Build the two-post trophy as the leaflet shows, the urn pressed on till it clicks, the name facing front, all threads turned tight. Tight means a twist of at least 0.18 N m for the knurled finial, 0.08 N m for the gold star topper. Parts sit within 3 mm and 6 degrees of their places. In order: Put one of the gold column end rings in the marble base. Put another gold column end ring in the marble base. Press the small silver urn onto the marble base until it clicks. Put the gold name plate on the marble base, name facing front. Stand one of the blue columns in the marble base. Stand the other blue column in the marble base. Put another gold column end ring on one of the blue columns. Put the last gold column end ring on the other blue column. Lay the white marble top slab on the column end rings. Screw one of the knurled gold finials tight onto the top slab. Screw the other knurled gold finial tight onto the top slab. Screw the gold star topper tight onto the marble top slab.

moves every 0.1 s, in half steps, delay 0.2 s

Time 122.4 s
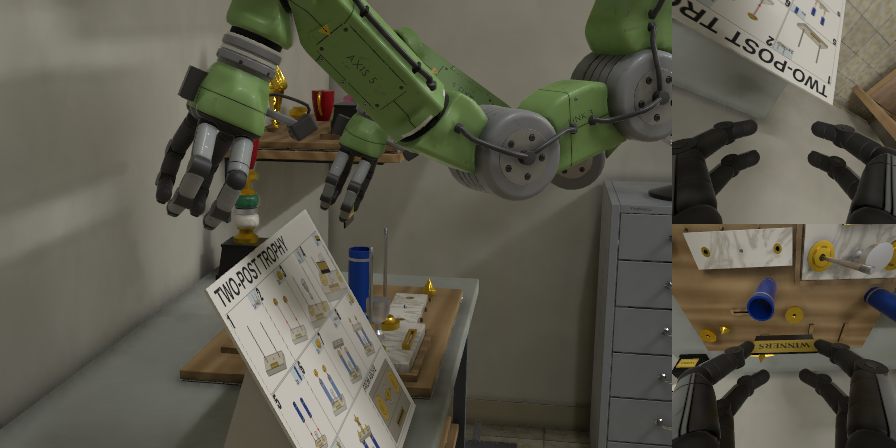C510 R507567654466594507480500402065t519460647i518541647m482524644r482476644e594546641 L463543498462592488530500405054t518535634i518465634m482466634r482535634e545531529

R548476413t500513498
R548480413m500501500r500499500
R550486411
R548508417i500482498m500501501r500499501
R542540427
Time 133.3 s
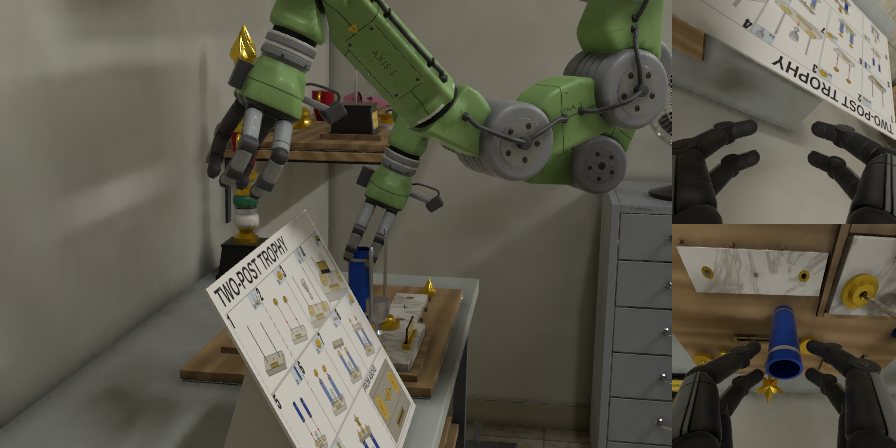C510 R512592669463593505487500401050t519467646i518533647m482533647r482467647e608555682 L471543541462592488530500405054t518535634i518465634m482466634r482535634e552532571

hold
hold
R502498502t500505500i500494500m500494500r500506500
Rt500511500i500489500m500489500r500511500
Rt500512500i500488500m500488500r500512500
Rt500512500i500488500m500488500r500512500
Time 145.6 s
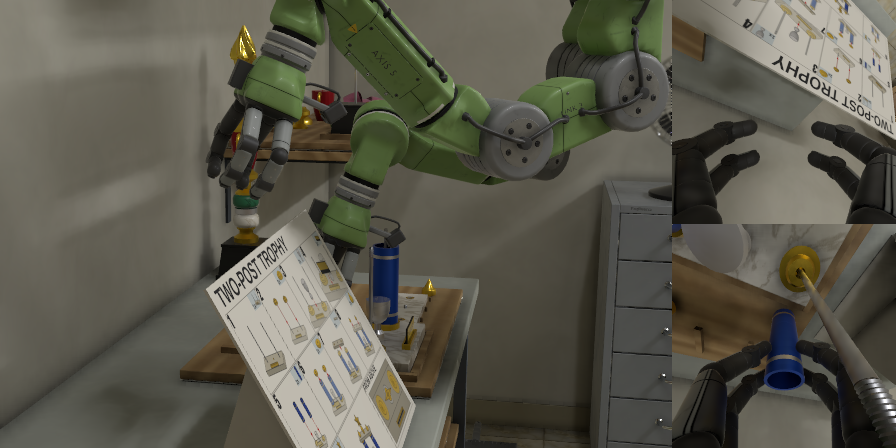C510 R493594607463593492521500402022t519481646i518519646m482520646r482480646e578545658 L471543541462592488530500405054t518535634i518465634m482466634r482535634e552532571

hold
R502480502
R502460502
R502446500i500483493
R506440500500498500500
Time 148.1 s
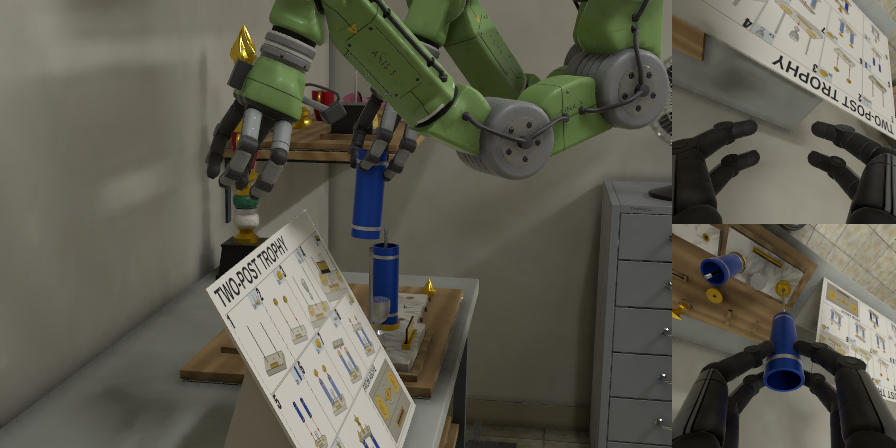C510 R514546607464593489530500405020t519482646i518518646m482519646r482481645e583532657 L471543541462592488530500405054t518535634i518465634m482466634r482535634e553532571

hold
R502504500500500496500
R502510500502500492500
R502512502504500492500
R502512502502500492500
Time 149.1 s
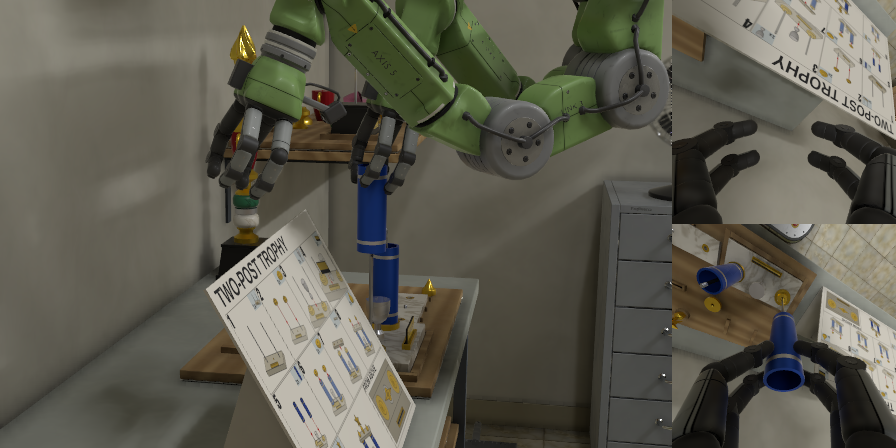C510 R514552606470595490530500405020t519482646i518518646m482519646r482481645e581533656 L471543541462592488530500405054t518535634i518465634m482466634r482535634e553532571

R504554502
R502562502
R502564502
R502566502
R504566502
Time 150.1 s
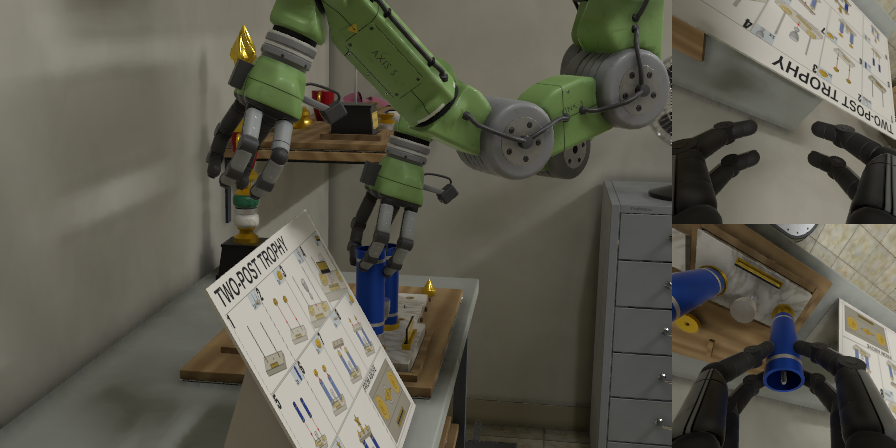C510 R514582606471595491530500405020t519482646i518518645m482519646r482481645e587546661 L471543541462592488530500405054t518535634i518465634m482466634r482535634e553532571

R504520502
R504510502
hold
hold
R502502502t499508497i501487495m501488496r501512496
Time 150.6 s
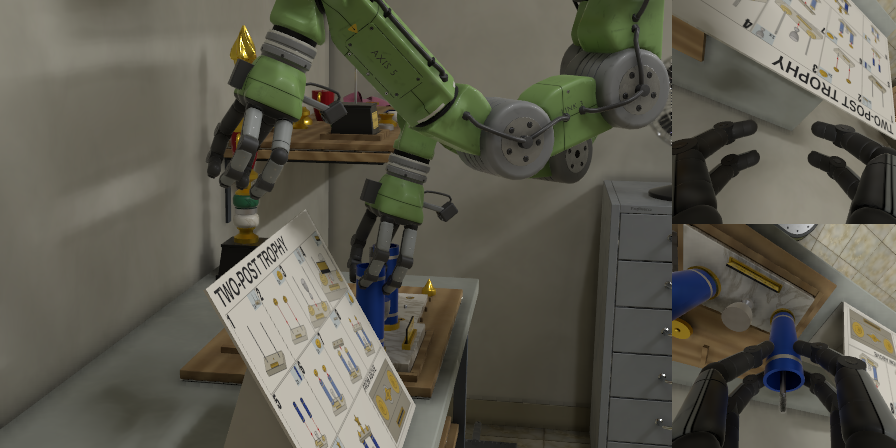C510 R514586606470595490530500405020t519482646i518518645m482519646r482481646e588547662 L471543541462592488530500405054t518535634i518465634m482466634r482535634e553532571

Rt500503499i500495499m500496499r500504499
Rt500499500i500501500m500501500r500499500
Rt500499500m500501500r500499500
Rt500498500i500502500m500502500r500498500
Rt500498500i500502500m500502500r500498500
Rt500494500i500507500m500506500r500494500
Rt500490500i500510500m500509500r500491500
Rt500492501i500508501r500493501
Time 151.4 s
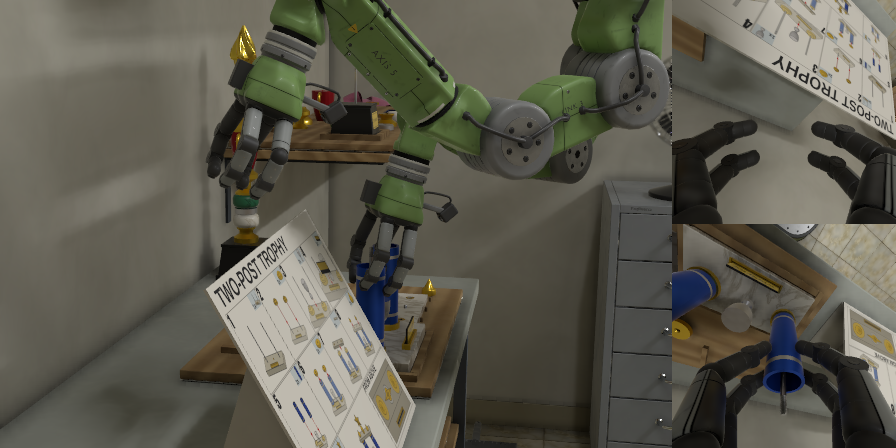C510 R514587606471595490530500405027t519478646i518521646m482523646r482477646e588547662 L471543541462592488530500405054t518535634i518465634m482466634r482535634e553532571

R502498502m500504501
hold
hold
R502478502t500494500i500506500m500506500r500495500
R502456502t500493500i500508500m500507500r500493500
R502444502i500507500
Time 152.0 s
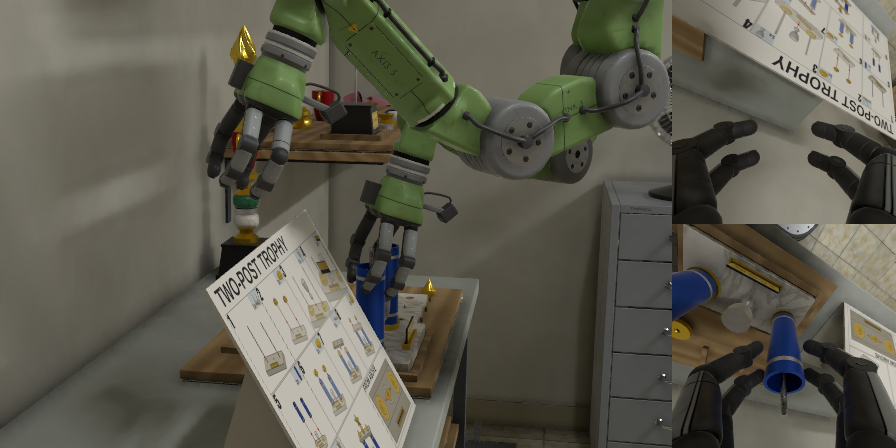C510 R514586607471595490530500405044t519470647i518529647m482530647r482470647e588547662 L471543541462592488530500405054t518535634i518465634m482466634r482535634e553532571

R502440502
R500428502500498500500
R500420506
R493420520502498500500
R483432538502496502500
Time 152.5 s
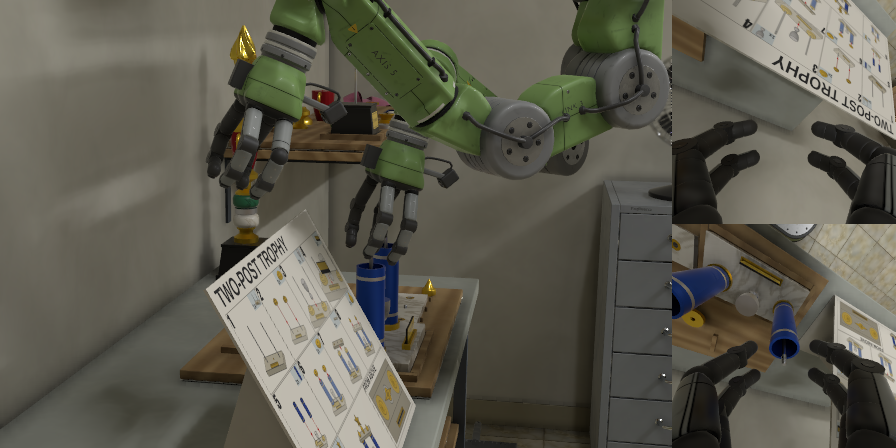C510 R513568607470595490531499405057t519463647i518537647m482537647r482463647e584542659 L471543541462592488530500405054t518535634i518465634m482466634r482535634e553532571

R471480559
R464530573500498502500
R464560575
R466570571500498502500
R468574569
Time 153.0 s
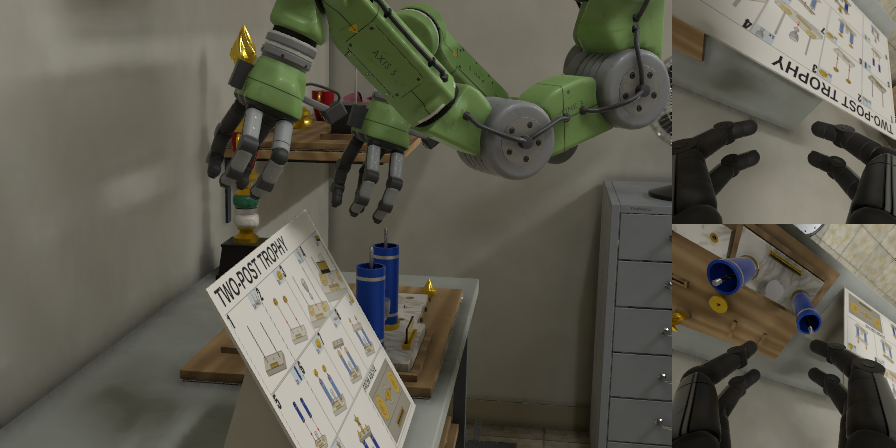C510 R505566622469595489534500406058t519463647i518537647m482537647r482463647e583542665 L471543541462592488530500405054t518535634i518465634m482466634r482535634e553532571

R468574569500498502500
R468572569500498502500
R468572567500498502500
R468570567500498502500
R470566565
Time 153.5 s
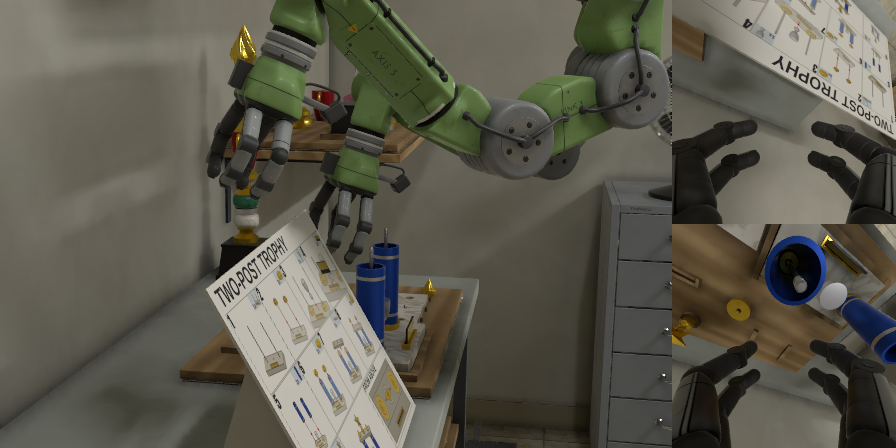C510 R497584638469595489536500407058t519463647i518537647m482537647r482463647e585548673 L471543541461592488530500405054t518535634i518465634m482466634r482535634e553532571

R473558555498498504500
R479550547
R485538536
R489526526
R494514516
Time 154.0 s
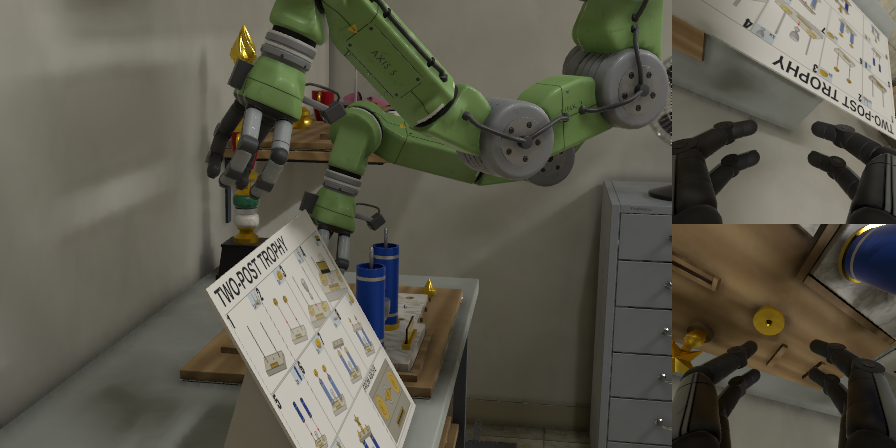C510 R490601653469594487537500407058t519463647i518537647m482537647r482463647e584551677 L471543541462592488530500405054t518535634i518465634m482466634r482535634e553532571

hold
hold
hold
hold
R504514502
R504528502
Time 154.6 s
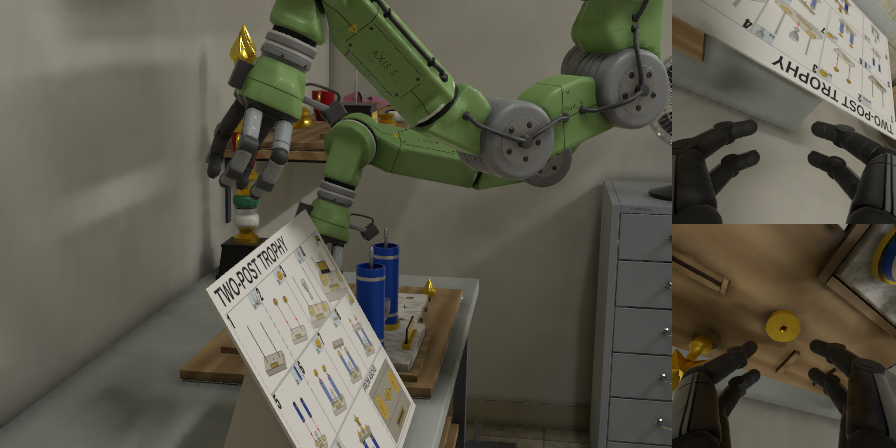C510 R488603655468594487537500407058t519463647i518537647m482537647r482463647e584551677 L471543541462592488530500405054t518535634i518465634m482466634r482535634e553532571

R504534502500498500500
R504532502
R502528502
R502522502
hold
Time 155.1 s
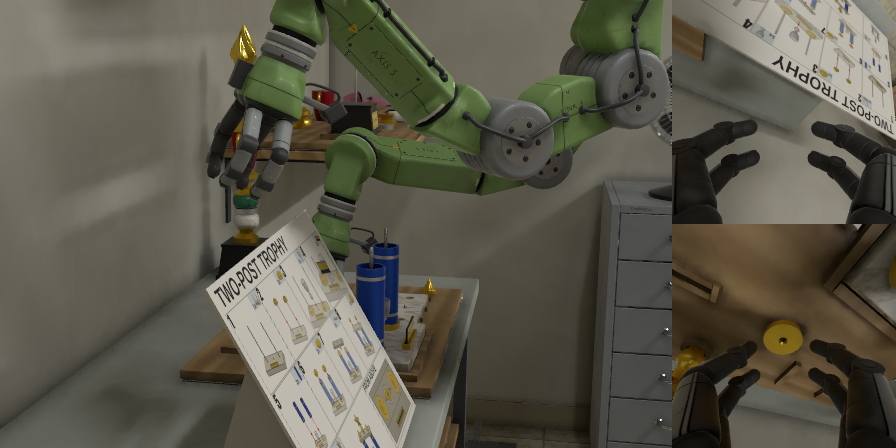C510 R489611656469594487538500407058t519463647i518537647m482537647r482463647e584552677 L471543541462592488530500405054t518535634i518465634m482466634r482535634e553532571

hold
hold
Rt500506500i500494500m500494500r500506500
Rt500511500i500489500m500489500r500511500
Rt500512500i500488500m500488500r500512500
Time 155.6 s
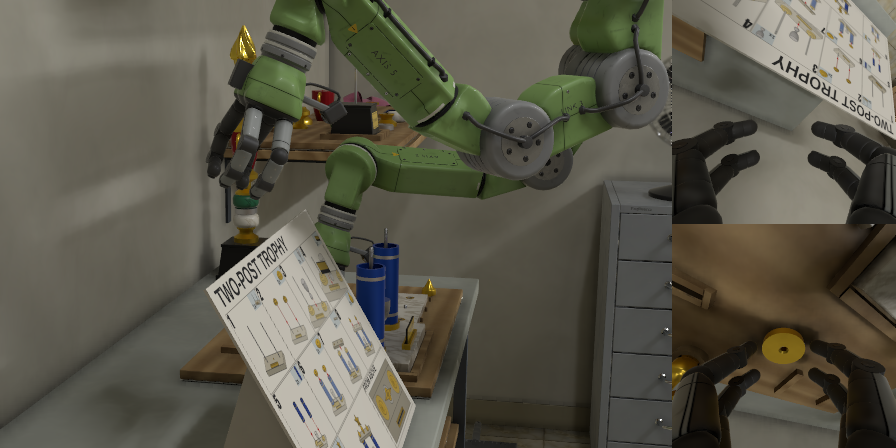C510 R489613656468594487538500407053t519466647i518535647m482534647r482465647e584552677 L471543541462592488530500405054t518535634i518465634m482466634r482535634e553532571

Rt500502499i500498499m500497499r500503499
Rt500504498i500493498m500494498r500505498
Rt500509497i500486496m500490497r500510497
R502500500t500512497i500483496m500486496r500514496
hold
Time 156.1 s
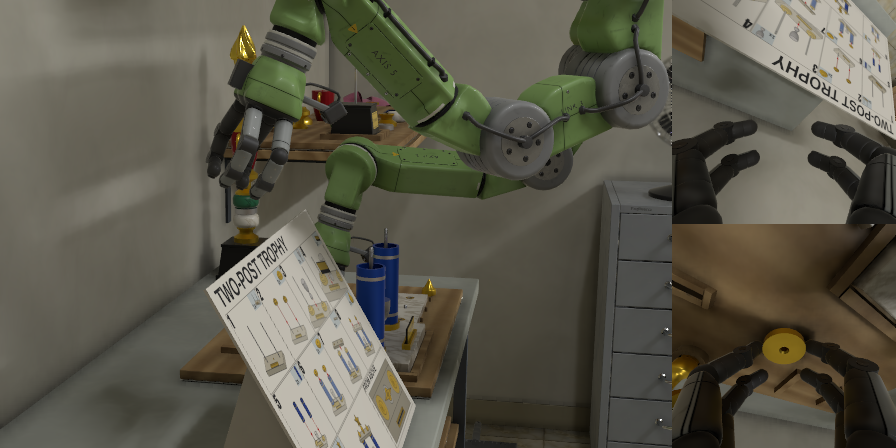C510 R489613656468594487538500407043t519471646i518530646m482524645r482476645e584552677 L471543541462592488530500405054t518535634i518465634m482466634r482535634e553532571

Rt500514497i500481496m500492498r500508498
R502498502i500481495
hold
hold
hold
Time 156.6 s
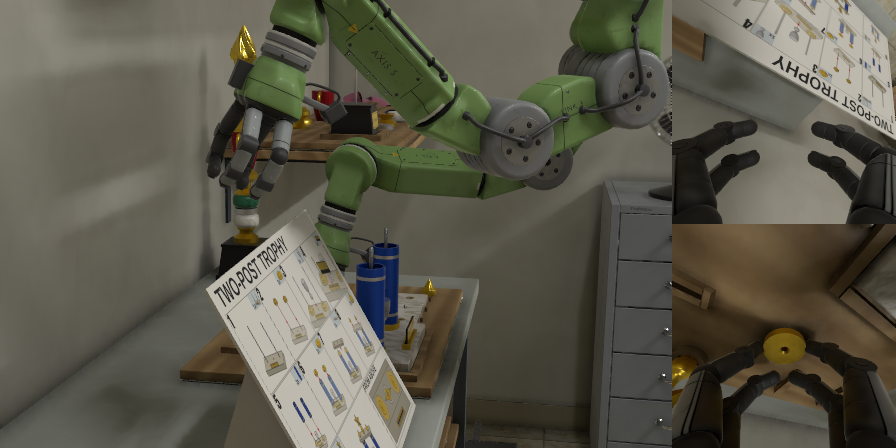C510 R489613655468594487538500407041t519472646i518529646m482511642r482488642e584552677 L471543541462592488530500405054t518535634i518465634m482466634r482535634e553532571

R502480502
R504460500
R506448498
R510442496
R518432492
R526422487500498500500
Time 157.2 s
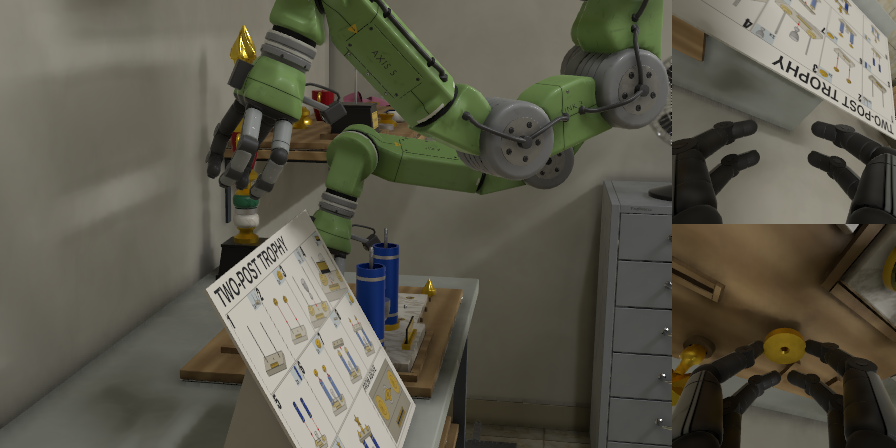C510 R489603655468594487538500407041t519472647i518529646m482511642r482488642e585551677 L471543541462592488530500405054t518535634i518465634m482466634r482535634e553532571

R530410483
R532402481500498498500
R535398479500498498500
R539400477500496498500
R549410471
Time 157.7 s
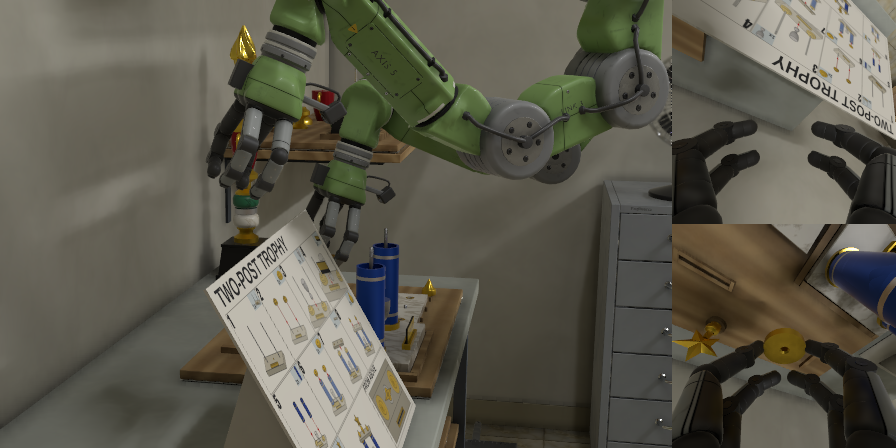C510 R497579650468594487539500408041t519472647i518529646m482511642r482488642e587548676 L471543541462592488530500405054t518535634i518465634m482466634r482535634e553532571

R559426465
R563456462500498498500e528484495 Le498502500
R561484464500496498500
R553502471
R539510479
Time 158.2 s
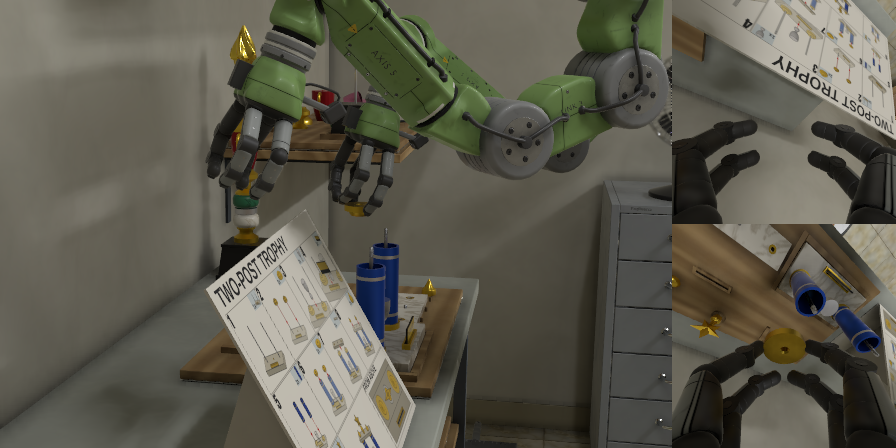C510 R510564642468594486541500409041t519472647i518529646m482511642r482488642e593544675 L471543541461591488530500405054t518535634i518465634m482466634r482535634e552532571

R522508489
hold
hold
hold
hold
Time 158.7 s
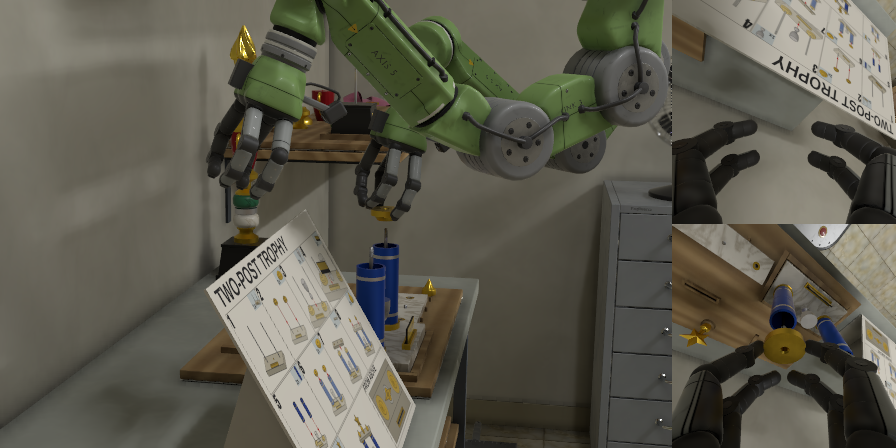C510 R516565638469594486542500409041t519472647i518529646m482511642r482488642e596545675 L471543541462592488530500405054t518535634i518465634m482466634r482535634e552532571

hold
hold
R502508502500500502500
R502518502
R504520502
R504518502
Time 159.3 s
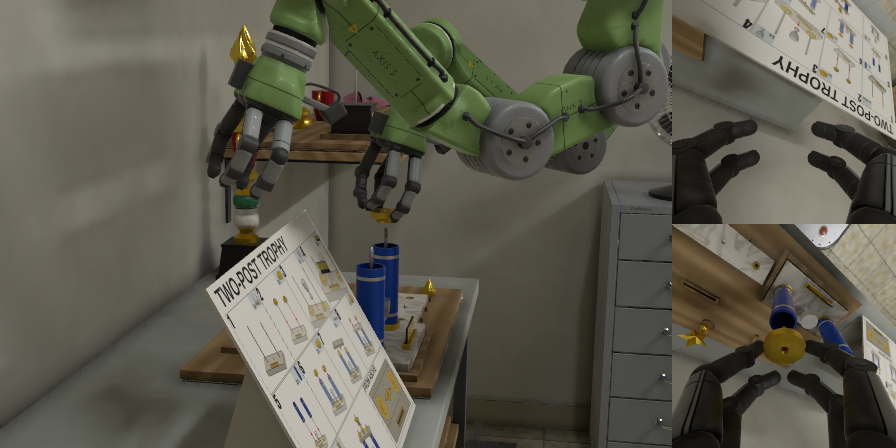C510 R516567638469594486542500409041t519472647i518529646m482511642r482488642e597546676 L471543541462592488530500405054t518535634i518465634m482466634r482535634e552532571

R502518502
R502518502
R502518502
R502516502
R502516502
